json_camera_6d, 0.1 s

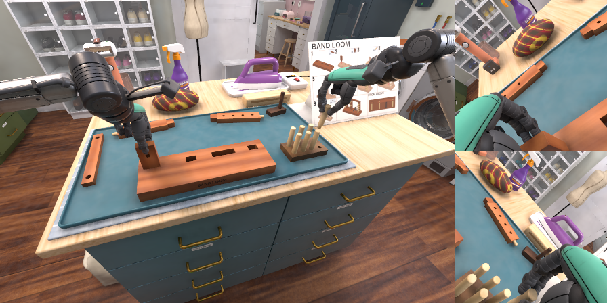R 266 -114 530, -1 63 78, -52 -67 53, 5, tips 15 36 124, 25 54 125, 7 58 125, -10 40 59, -21 39 53. L -203 -17 489, -1 76 65, 28 62 -73, 16, tips 15 -30 124, 23 -60 125, 7 -60 125, -10 -40 65, -21 -39 59. Base. Head -4 33. Camera 415, 1 -76 -65
{"right": {"position": [0.266, -0.114, 0.530], "rotation": [-0.855, 0.395, -0.337, -0.519, -0.667, 0.534], "gripper": 0.005, "thumb": [0.015, 0.036, 0.124], "index": [0.025, 0.054, 0.125], "middle": [0.007, 0.058, 0.125], "ring": [-0.010, 0.040, 0.059], "little": [-0.021, 0.039, 0.053]}, "left": {"position": [-0.203, -0.017, 0.489], "rotation": [0.961, -0.173, 0.214, 0.275, 0.624, -0.731], "gripper": 0.016, "thumb": [0.015, -0.030, 0.124], "index": [0.023, -0.060, 0.125], "middle": [0.007, -0.060, 0.125], "ring": [-0.010, -0.040, 0.065], "little": [-0.021, -0.039, 0.059]}, "base": [0.000, 0.000, 0.000], "head": [-0.067, 0.577]}

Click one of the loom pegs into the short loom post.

{"right": {"position": [0.224, -0.119, 0.506], "rotation": [-0.779, 0.556, -0.290, -0.626, -0.659, 0.418], "gripper": 0.000, "thumb": [0.017, 0.057, 0.115], "index": [0.022, 0.044, 0.121], "middle": [0.005, 0.047, 0.120], "ring": [-0.010, 0.041, 0.057], "little": [-0.021, 0.040, 0.051]}, "left": {"position": [-0.203, -0.017, 0.489], "rotation": [0.961, -0.174, 0.214, 0.275, 0.625, -0.731], "gripper": 0.000, "thumb": [0.017, -0.053, 0.117], "index": [0.021, -0.048, 0.121], "middle": [0.005, -0.050, 0.120], "ring": [-0.010, -0.040, 0.062], "little": [-0.020, -0.039, 0.056]}, "base": [0.000, 0.000, 0.000], "head": [-0.067, 0.577]}
